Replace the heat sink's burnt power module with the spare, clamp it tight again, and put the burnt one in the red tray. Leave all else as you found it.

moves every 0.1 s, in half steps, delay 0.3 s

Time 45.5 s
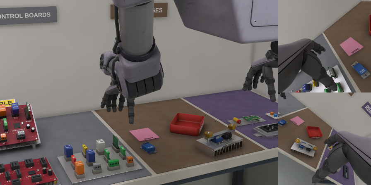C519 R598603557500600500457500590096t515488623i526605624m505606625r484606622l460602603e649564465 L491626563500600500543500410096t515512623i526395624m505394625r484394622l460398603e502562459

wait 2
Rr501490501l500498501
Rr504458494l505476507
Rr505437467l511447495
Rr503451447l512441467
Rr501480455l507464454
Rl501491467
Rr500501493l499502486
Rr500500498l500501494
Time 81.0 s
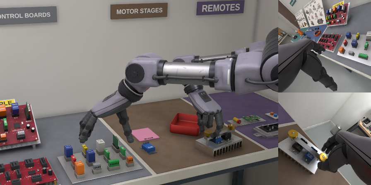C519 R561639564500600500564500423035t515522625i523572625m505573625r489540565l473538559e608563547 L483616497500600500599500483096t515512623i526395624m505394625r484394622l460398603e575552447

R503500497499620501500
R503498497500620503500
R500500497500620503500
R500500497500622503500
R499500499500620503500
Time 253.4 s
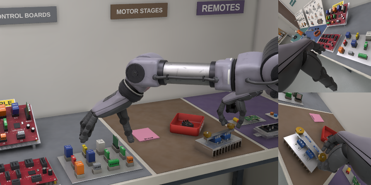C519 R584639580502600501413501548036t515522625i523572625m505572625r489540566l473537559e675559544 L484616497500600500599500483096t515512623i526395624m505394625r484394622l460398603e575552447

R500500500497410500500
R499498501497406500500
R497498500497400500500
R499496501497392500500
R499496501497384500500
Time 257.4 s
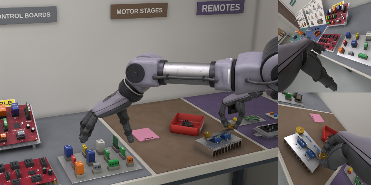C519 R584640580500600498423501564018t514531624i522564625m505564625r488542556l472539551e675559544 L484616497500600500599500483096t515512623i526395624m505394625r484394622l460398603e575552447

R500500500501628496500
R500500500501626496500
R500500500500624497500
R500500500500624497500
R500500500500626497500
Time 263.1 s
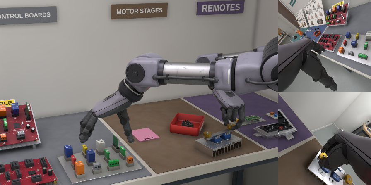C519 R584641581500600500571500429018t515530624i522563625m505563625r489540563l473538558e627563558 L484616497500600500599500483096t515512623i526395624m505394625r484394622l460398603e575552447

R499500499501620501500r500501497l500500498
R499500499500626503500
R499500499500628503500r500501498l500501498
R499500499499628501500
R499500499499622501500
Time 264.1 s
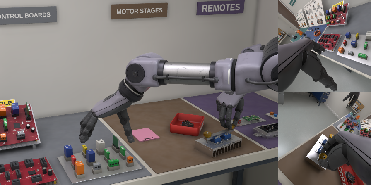C519 R584641581502600500418502443018t515530624i522562626m505562625r488542557l473539552e665549573 L484616497500600500599500483096t515512623i526395624m505394625r484394622l460398603e575552447

R499500499501588501500
R499500499503588500500
R499500499503598500500
R497500500503604500500
R499500501503610500500
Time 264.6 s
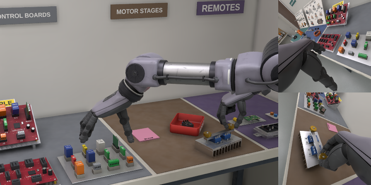C519 R584641580501600499402501521018t515530624i522562626m505562625r488542556l472539551e675555554 L484616497500600500599500483096t515512623i526395624m505394625r484394622l460398603e575552447

R499500501501620499500
R499500501501626499500
R499500501503626497500
R500500500501624496500
R500498500500626497500t504519494r500501499l500501500
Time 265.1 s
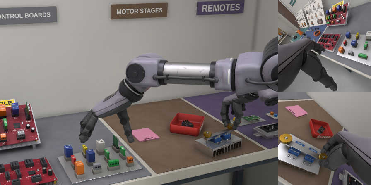C519 R584641581499600498459501591018t514530624i522562626m505562625r488542556l472539551e667564534 L484616497500600500599500483096t515512623i526395624m505394625r484394622l460398603e575552447

R500498500500626497500
R500500500500626497500
R499498499499610496500
R499498499499586496500
R500498497497552497500t501509497i500495498m500496498
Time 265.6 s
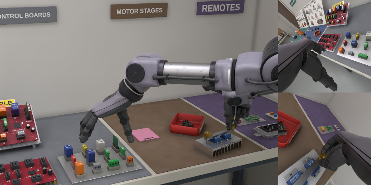C519 R584641581498600500563502577018t515529624i522562626m505562625r488543555l472540551e641570531 L484616497500600500599500483096t515512623i526395624m505394625r484394622l460398603e575552447

R499494499499524499500t499500500i500499500m500499500
Rt500499500i500500499m500501500
R499496499i500501500
Rt500499500
Rm500501500
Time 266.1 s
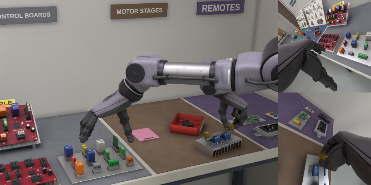C519 R584640581499600500597501524019t515529624i522563626m505563625r488543555l472540551e628569539 L484616497500600500599500483096t515512623i526395624m505394625r484394622l460398603e575552447

Rt500495500i500504500m500505500r500500501
Rt500493500i501509499m500509499r500498505l500499504
Rt500495500m500506499r500497506
Ri500503500m500503500r500497507l500499504
Rr500499505l500499504
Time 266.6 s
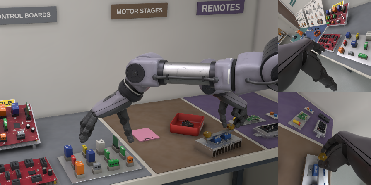C519 R584640581499600500597500524028t515525624i522567626m505568626r488543556l472540551e628569539 L484616497500600500599500483096t515512623i526395624m505394625r484394622l460398603e575552447

Rr500500504l500499504
R500498500500490500500l500499503
R500498500500470500500
R501498499500442500500
R501498499500410500500
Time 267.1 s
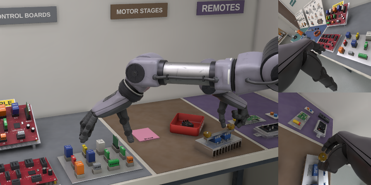C519 R584640581500600500597500525036t515521624i523572626m505573625r489540565l473538558e628569539 L484616497500600500599500483096t515512623i526395624m505394625r484394622l460398603e575552447

R501498499501386499500
R500500497501376499500
R500500497501374499500
R501500499500372500500
R503500500500372503500
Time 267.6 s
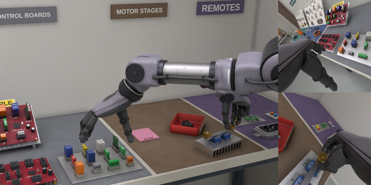C519 R584639581500600500558500581036t515521624i523572626m505573625r489540566l473538559e640570532 L484616497500600500599500483096t515512623i526395624m505394625r484394622l460398603e575552447

R503500500500376503500
R501500499500376503500
R501498499499382501500
R500498500499386501500
R500498503497398503500
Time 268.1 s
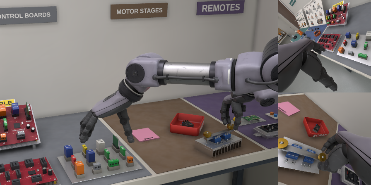C519 R584640580502600500453500588036t515521624i523572626m505573625r489540566l473538559e666565533 L484616497500600500599500483096t515512623i526395624m505394625r484394622l460398603e575552447

R500498503497406503500
R501498501499408501500
R501500501499412501500
R500500500497412500500
R499498501497406500500
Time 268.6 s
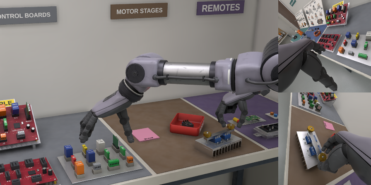C519 R584639580501600501401500514036t515521624i523572626m505573625r489540566l473538559e676555553 L484616497500600500599500483096t515512623i526395624m505394625r484394622l460398603e575552447

R499496501497398500500
R499496501497388500500
R497496500497382500500
R497496500497376497500
R499498499497374497500
